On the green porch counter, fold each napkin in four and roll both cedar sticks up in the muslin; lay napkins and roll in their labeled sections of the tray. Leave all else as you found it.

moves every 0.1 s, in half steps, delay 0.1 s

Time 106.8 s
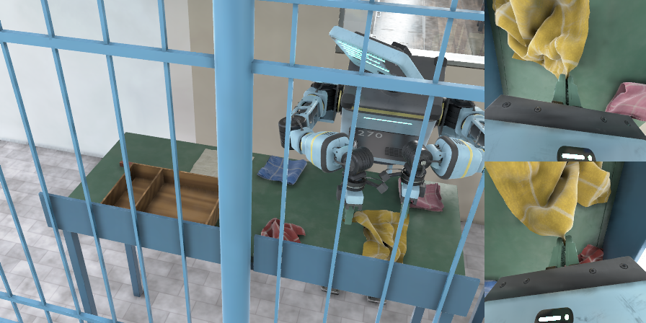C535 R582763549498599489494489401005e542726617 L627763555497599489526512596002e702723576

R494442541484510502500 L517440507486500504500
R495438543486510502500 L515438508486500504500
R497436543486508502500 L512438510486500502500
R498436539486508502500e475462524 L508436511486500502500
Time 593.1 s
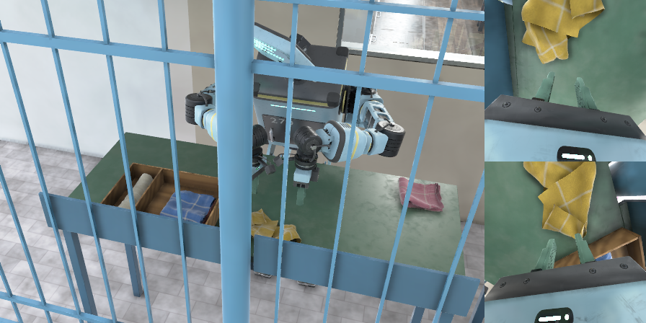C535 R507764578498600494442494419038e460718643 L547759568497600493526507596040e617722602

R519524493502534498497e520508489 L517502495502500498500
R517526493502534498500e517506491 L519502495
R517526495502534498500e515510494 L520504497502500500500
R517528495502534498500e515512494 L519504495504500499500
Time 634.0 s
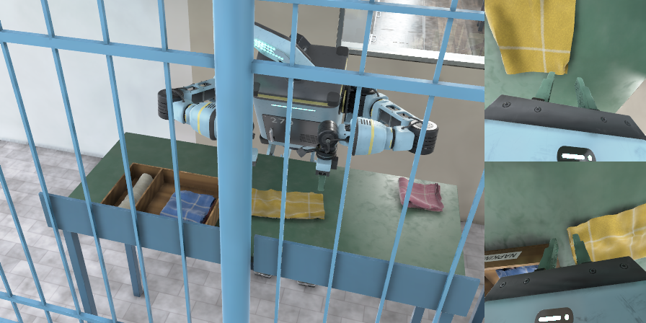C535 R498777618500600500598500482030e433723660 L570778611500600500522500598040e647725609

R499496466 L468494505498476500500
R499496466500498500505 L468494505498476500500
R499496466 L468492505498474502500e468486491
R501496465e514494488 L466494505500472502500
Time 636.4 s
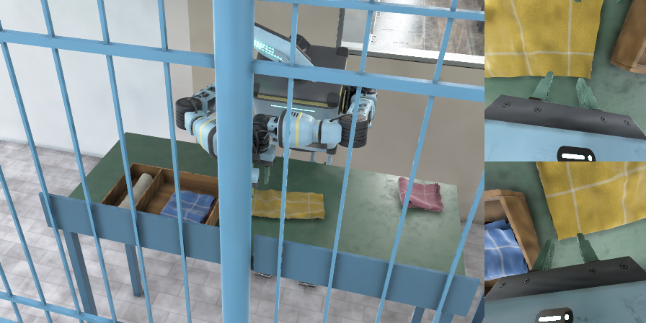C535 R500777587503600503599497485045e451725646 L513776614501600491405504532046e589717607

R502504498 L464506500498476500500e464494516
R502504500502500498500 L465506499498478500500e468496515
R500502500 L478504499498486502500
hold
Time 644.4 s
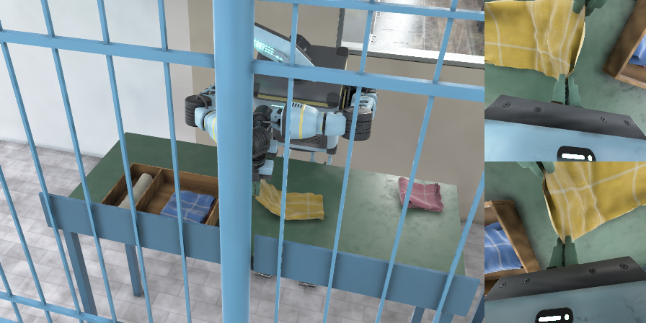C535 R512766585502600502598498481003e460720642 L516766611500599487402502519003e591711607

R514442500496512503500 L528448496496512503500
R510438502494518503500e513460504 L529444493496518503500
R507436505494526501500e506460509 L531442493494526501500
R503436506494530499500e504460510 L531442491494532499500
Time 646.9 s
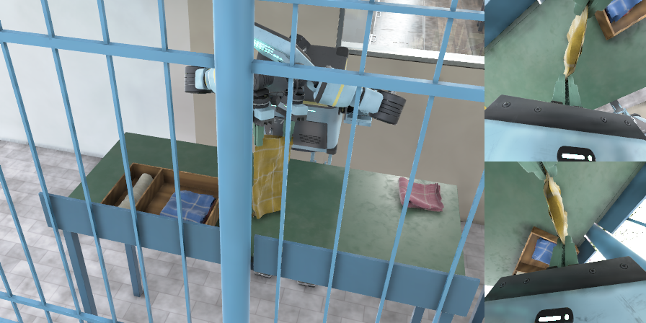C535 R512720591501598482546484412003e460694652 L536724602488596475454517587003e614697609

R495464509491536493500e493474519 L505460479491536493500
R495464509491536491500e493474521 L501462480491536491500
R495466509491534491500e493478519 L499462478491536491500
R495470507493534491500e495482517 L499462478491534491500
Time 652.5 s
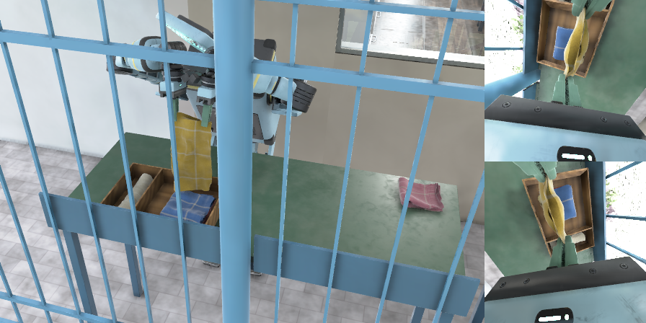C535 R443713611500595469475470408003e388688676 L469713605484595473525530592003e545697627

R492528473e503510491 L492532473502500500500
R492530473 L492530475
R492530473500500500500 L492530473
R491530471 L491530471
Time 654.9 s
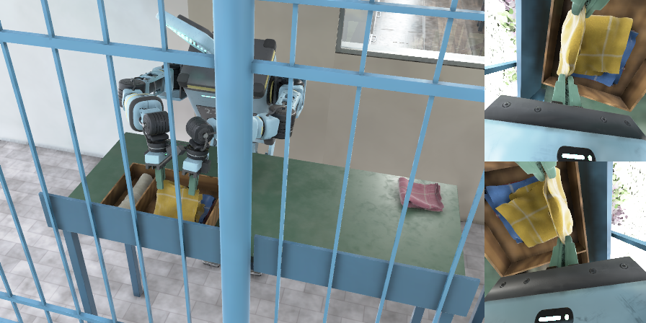C535 R434756578502597476475477406003e399713660 L459756571487597481526522594003e530719622

R508524527508500499500 L509524529508500499500
R510524525508500499500 L506524527508500497500
R508524523508500497500e488502504 L506522523508500497500
R506522523506500497500e488502502 L506522523506500499500
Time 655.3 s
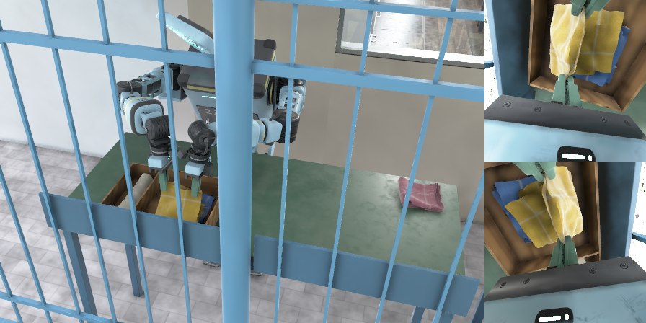C535 R436762584503598482474483405003e395716660 L461762577488598486526517595003e534722621

R506520523506500499500 L506522523506500499500
R505520521506500499500 L507520521506502499500
R504510514 L504510514
L501504506502500500500
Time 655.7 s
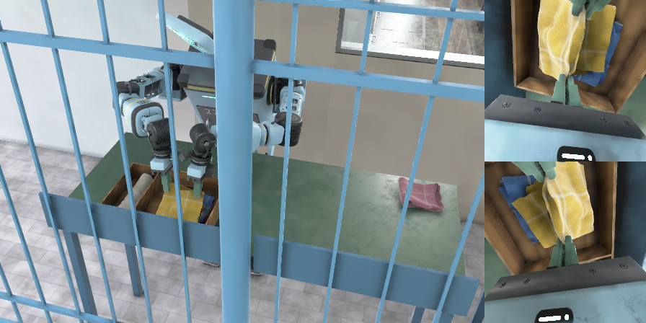C535 R437766588504599486473487404003e392717661 L462766581489599490526513596003e537725620

R500500500
hold
R500498498 L500498498
R499486494498500500500 L499486492496500501500
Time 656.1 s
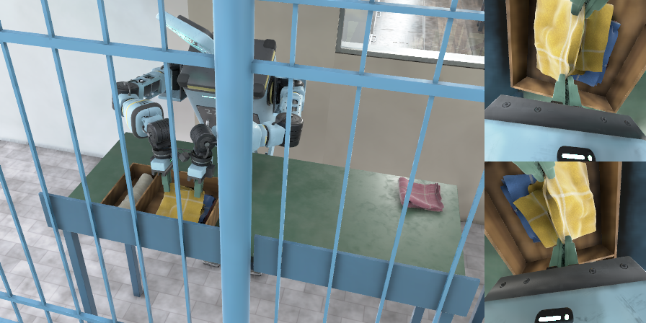C535 R437767589504599486473488404003e392717661 L462767582489599491526512596003e537725620

R498470488494500501500 L498470488494500501500
R498462486492500501500 L496462488494500501500
R498460488494500503500 L496462488494500501500
R496460490494500503500 L498462490492500503500
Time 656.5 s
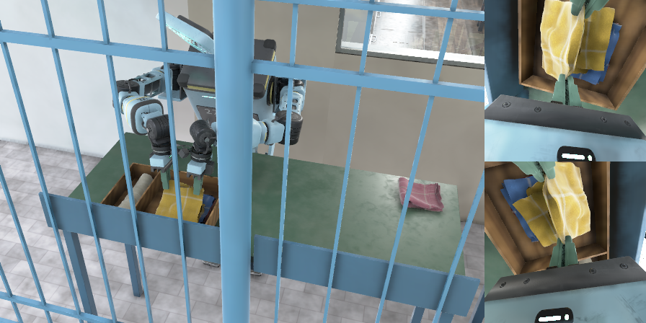C535 R437762587504598483473484405003e393715661 L462761580488599488526515595003e536723620

R499460492492500501500 L501458492492500503500
R500458498492500501500 L501456496494500501500
R500454502e503472508 L500456500496500501500e499470506
R501452506496500501500e503468508 L503454506496500501500
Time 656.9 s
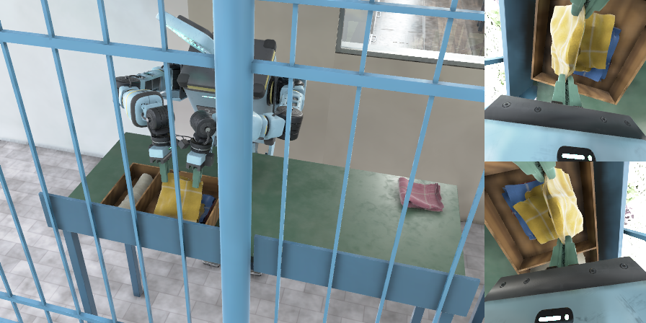C535 R436753586502598478474479406003e394711662 L462753578487598483526520594003e536719621

R506450511496500501500 L506450511496500501500
R507450517496500501500 L507448517496500501500
R507448521496500501500 L507448521496500501500
R508448525 L508448525496500501500
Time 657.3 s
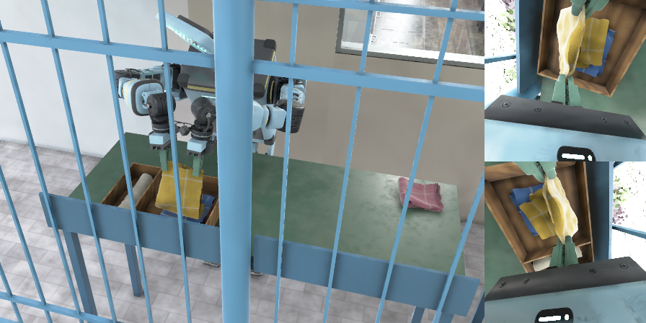C535 R437742588502597475474476406003e394705664 L463742581486597479526523594003e537712622

R510448527498500502500 L508448527496500503500
R511450529496500503500 L511450529
R511452531e495468519 L511452531498500500500
R512454535498500500500 L512454535
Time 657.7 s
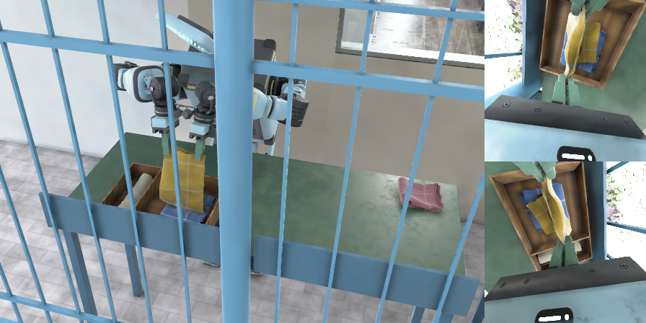C535 R439731594500596473474474407003e393699667 L465731586485596477525526593003e540707623

R512454537498500500500 L512456537498500500500
R514458536498500500500 L514456536e520472511
R514460536498500500500 L514458536498500500500
R514460536498500500500 L513460534498500500500
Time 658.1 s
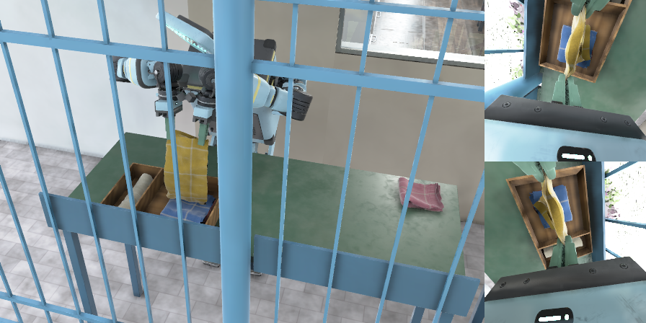C535 R442721601500596471474472407003e391693671 L467721594485596475525528593003e543702625

R513460534 L511462533
R513460530498500500500 L511460531498500500500
R513458528 L511458529
R510460527e506474515 L512462526
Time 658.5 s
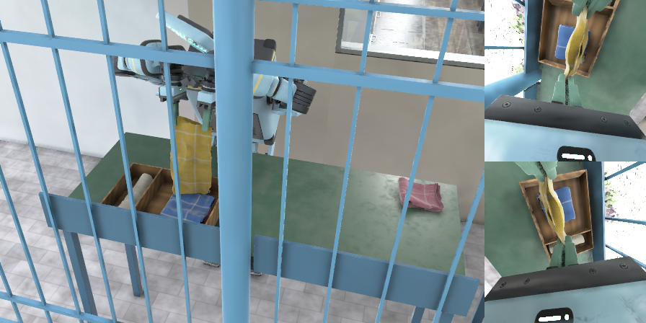C535 R444713609500595469475470408003e391688674 L470713602485595474525530592003e545697627

R512466526 L512466526
R512478526498500500500 L512476526498502500500
R514488526 L512488526
R515494528 L517494528500500500500
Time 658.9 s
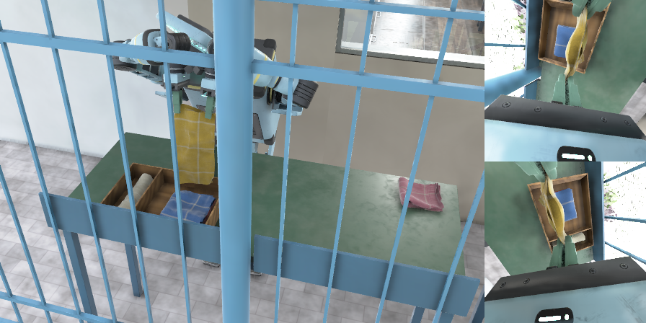C535 R447706615499595469475470408003e392684677 L472705607484595473525531592003e547693629

R517498528 L517498530
R511500519 L511500519
hold
hold
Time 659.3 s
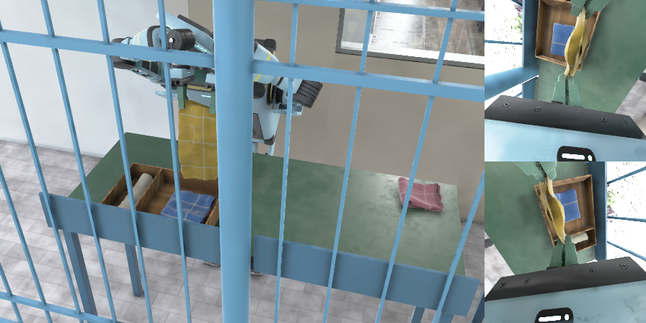C535 R450705620499595468475469408003e391683678 L475705613484595472525531592003e550693629

hold
hold
R502500500
hold
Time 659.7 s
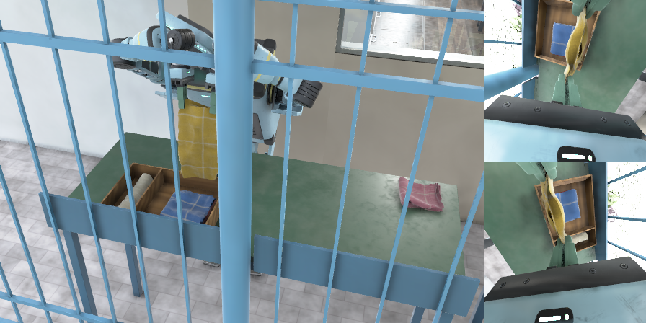C535 R450705620500595468475469408003e391683678 L475705613484595473525531592003e550693629

hold
hold
hold
hold
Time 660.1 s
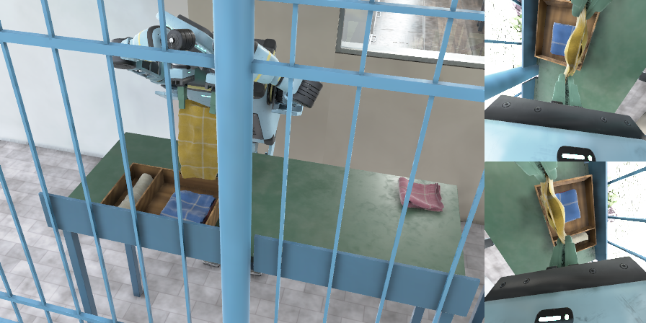C535 R450705620500595468475469408003e392683678 L475705613484595473525531592003e550693629

hold
hold
hold
hold
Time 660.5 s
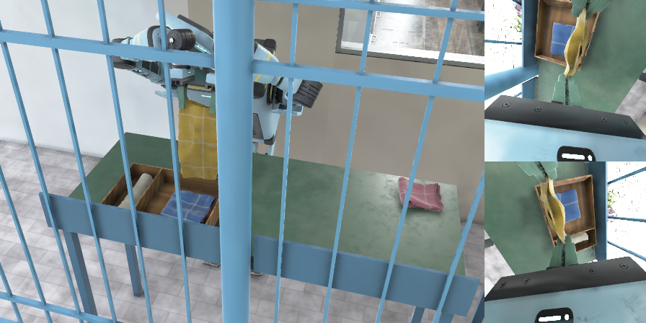C535 R450705620500595468475469408003e392683678 L475705613484595473525531592003e550693629

hold
R500508498 L500508500
R500516498 L500516498
R497520496 L499520496
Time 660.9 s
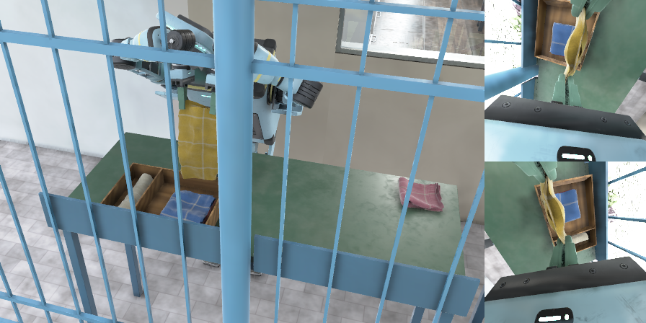C535 R450706620499595468475469408003e391683678 L475706613484595473525531592003e550693629

R497518494 L499518494
R496516490 L497516492e506504499
R498516488e500502500 L496516490
R496514486 L496514486
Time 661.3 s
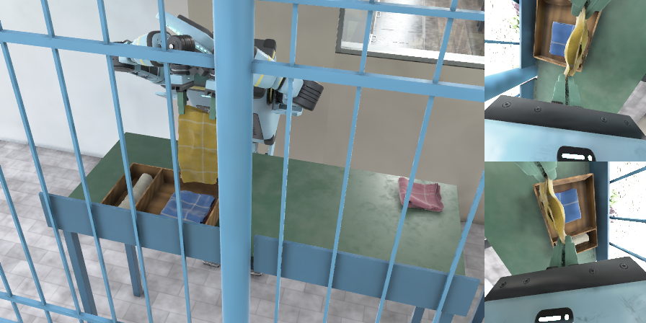C535 R449710618500595468475469408003e390685677 L475710611484595473525531592003e551695628

R496512485 L495512483
R493512479 L495510479
R492510475 L492510475
R494510475 L492510475
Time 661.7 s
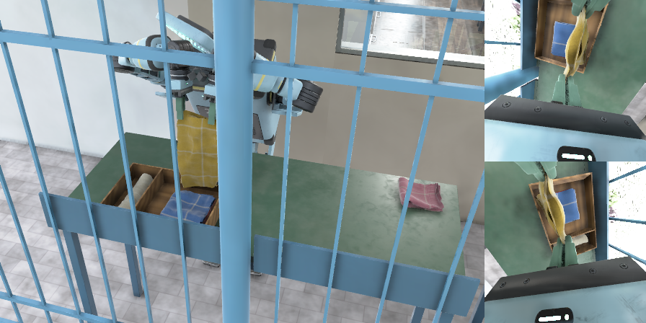C535 R448712614500595468475469408003e390686676 L474712607484595473525531592003e550696628

R494510475 L494510475
R492508477 L494510477
R493508479 L493510479
R495508479 L493508479
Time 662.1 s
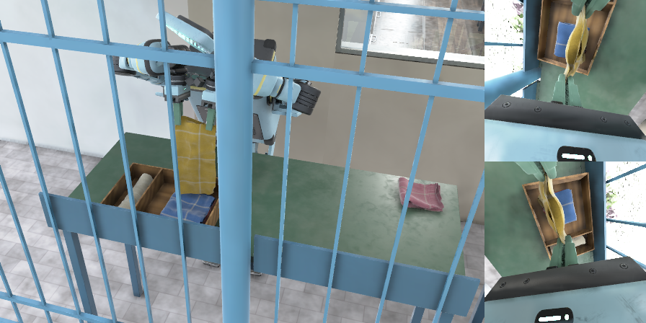C535 R447714609500595469475469408003e392688674 L472714602484595473525530592003e549698627

R495506479 L495506481
R495506481 L495506483
R495506483 L495506483
R496504485 L495504483
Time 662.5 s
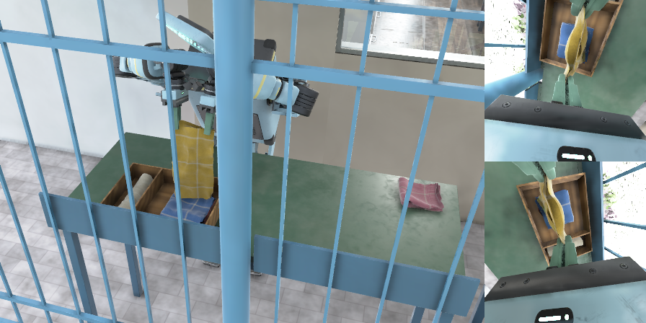C535 R446716605500595468475469408003e393690672 L471716598484595473525531592003e547699626

R496504486 L496504485
R497502492
hold
hold
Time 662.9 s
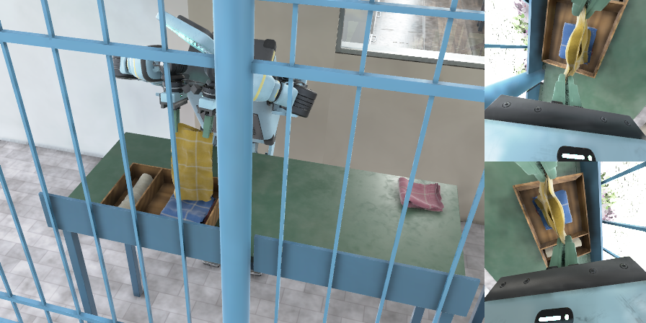C535 R445717602500595468475469408003e394691671 L470717595484595473525531592003e546700626

R500500500
hold
hold
hold
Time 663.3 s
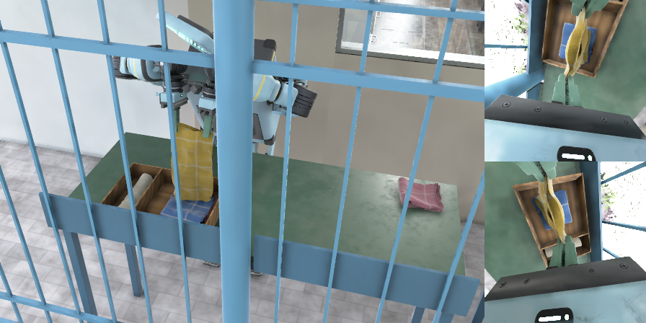C535 R445717602500595468475469408003e394691671 L470717595484595473525531592003e546700626

hold
hold
hold
hold
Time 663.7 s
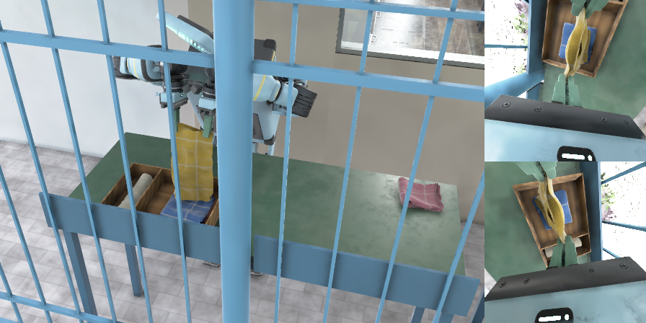C535 R445717602500595468475469408003e394691671 L471717595484595473525531592003e546700626

hold
R499504494 L499504494
R496510490 L496510490
R496514486 L496514486
R496512486 L496512486
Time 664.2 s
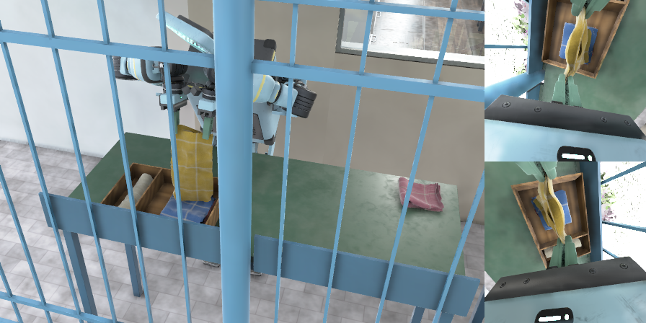C535 R445718601500595468475469408003e394691671 L470718594484595473525531592003e545701626

R496512485 L496510485
R495512483 L495512483
R495512481498500500500e506500497 L495512481498500500500
R495510479 L495512479e498500500
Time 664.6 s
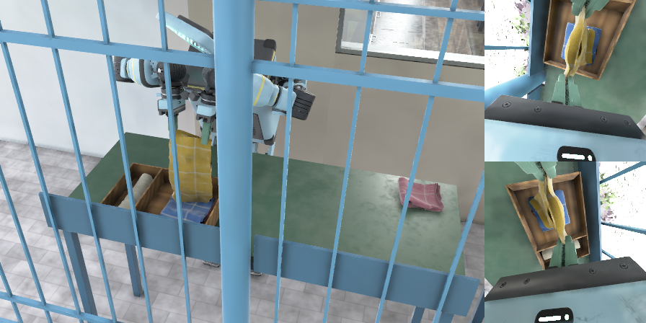C535 R444721597500595468475469408003e394693669 L469720590484595473525531592003e544702625

R493508479 L493510479
R493508479 L493508479
R493510479498500500500 L494510477498500500500
R495508479 L494508477
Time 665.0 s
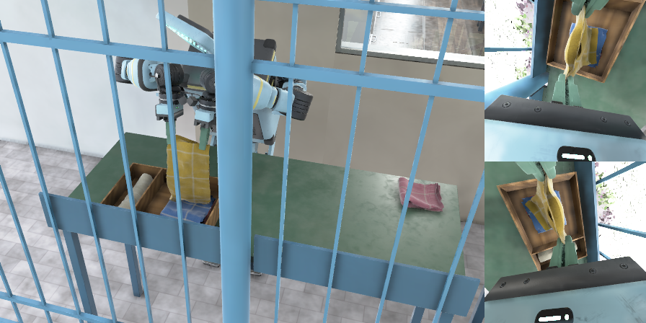C535 R442723593500595468475469408003e396694668 L468723586484595472525531592003e543703625

R495506479 L495506481
R495504481 L495504483
R495504483 L495504483
R496502485 L496502485
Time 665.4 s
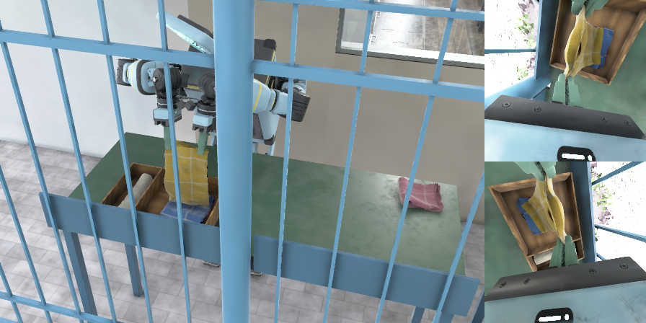C535 R441724588500594467475468409003e398695667 L467724581484594471525532591003e541704624

R496500490 L496500490
R500500498498500502500
R500500500 L500500500
hold
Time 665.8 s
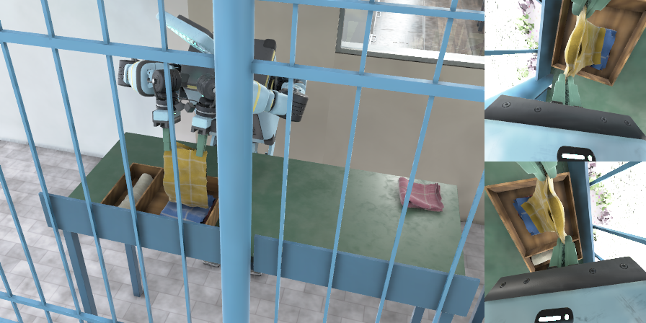C535 R441724587499594466475467409003e400696666 L466724580484594471525532591003e539704625

hold
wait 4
R499484506498500500500 L499484506498500500500
R500468512496500501500 L500468512494500501500
R499454518494502501500 L499454518492500501500
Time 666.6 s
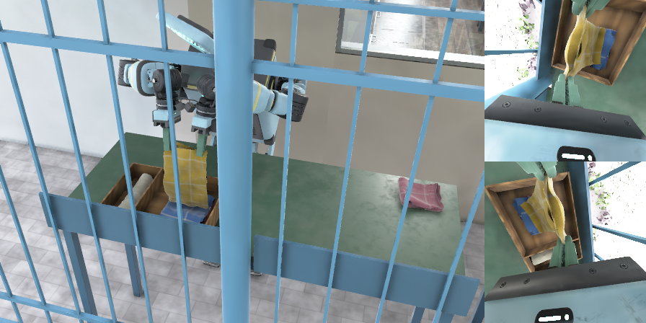C535 R441723587499594466475467409003e399695666 L466723580484594471525533591003e539703625

R499450520494500501500 L499450520494500503500
R497446521492500501500 L497448521494500503500
R495446521492500501500e495468521 L495446521492500501500
R493446521494500503500 L493446521494500501500e493466517
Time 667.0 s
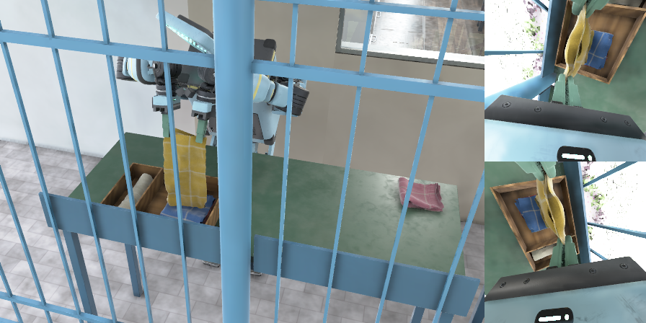C535 R440713591498592461475462411003e398691669 L466713584482592466524538589003e539698627

R493450521496500503500 L491450520496500501500e491468520
R493456517496500501500 L492456515496500501500
R492464513 L492466513496500501500
R495478507498500500500 L495478509
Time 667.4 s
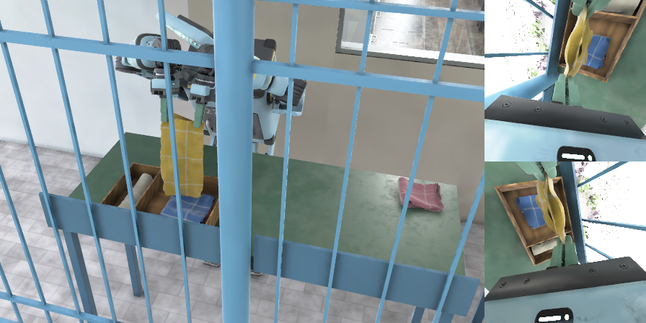C535 R439702595497591458476459412003e397685674 L464702588482591462524541588003e537692630

R498494502
hold
hold
hold
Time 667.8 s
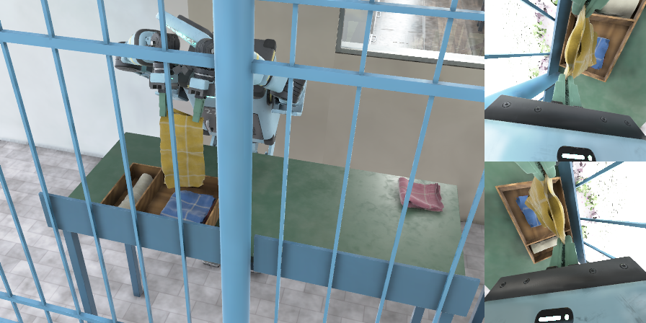C535 R438699596496590457476458413003e397684674 L464699589482590461524542587003e536690631

hold
hold
B500502500
B500506500
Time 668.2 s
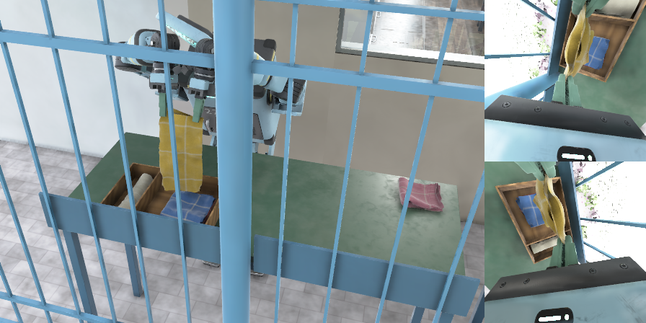C535 R438699596496590457476458413003e397684674 L464699589482590461524542587003e536690631

B500511500
B500515500
B500520500
B500524501
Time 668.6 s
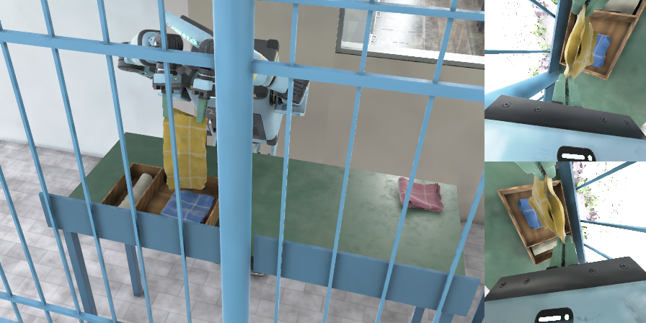C535 R442699595497590457476458413003e401684673 L468699588482590461524542587003e540690630

B500527501
B500530501
B500532500
B500534500
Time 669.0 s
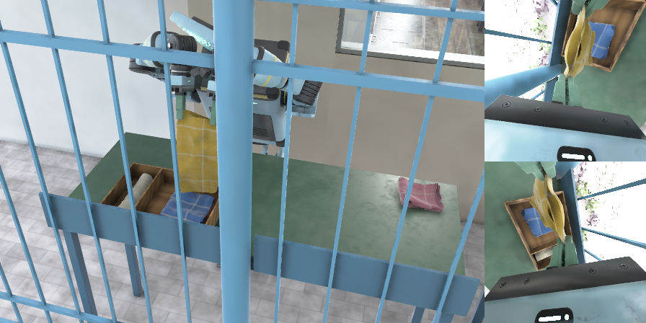C535 R453699592497590457476458413003e412684670 L479699585482590461524542587003e551690627

B500536500
B500538501
B500538501
B500538501
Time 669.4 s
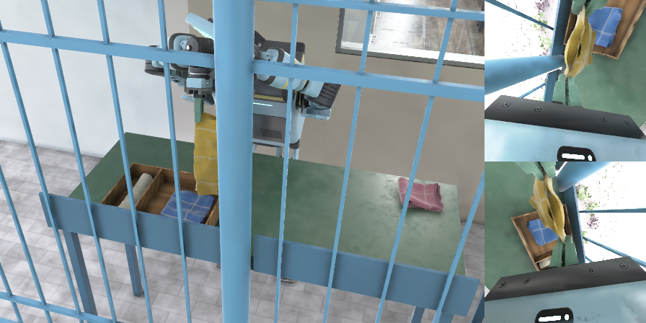C535 R468699588497590457476458413003e427684666 L494699581482590461524542588003e566690623

B499537500
B499536500
B500534500
B500532501
